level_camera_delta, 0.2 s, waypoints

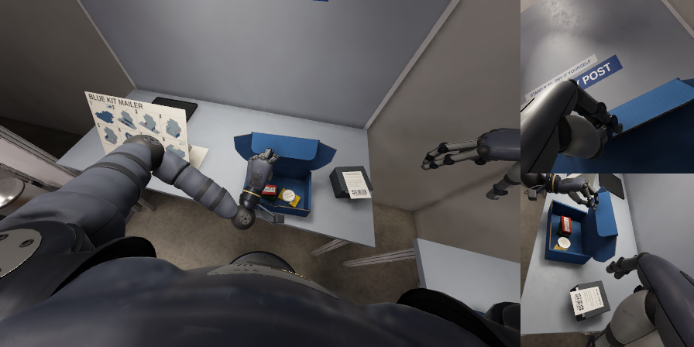R 414 313 178, 0 100 0, -77 0 64, 96, tips 15 -13 123, 24 106 124, 6 106 125, -10 40 67, -21 38 62. L 48 469 350, 40 33 85, -6 94 -34, 0, tips 15 -50 118, 25 -46 124, 4 -50 124, -10 -42 58, -22 -41 53. Base. Camera 669, 0 86 52, 100 0 0

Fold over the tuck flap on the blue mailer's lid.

R488523512503513502482t500513501i500484501m500487500r500500499l500501498 L499499498500500500500t498516502i502486503m500489501r500502504l501501503 B500500500
